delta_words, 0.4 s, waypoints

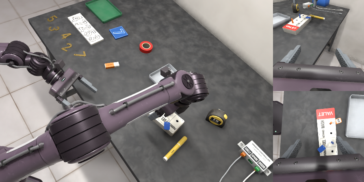R 162 740 449, -25 94 23, 69 0 73, 98. L -109 788 494, 81 41 -41, -45 0 -89, 98. Camera 1705, 8 82 57, 100 -10 0

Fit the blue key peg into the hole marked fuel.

done
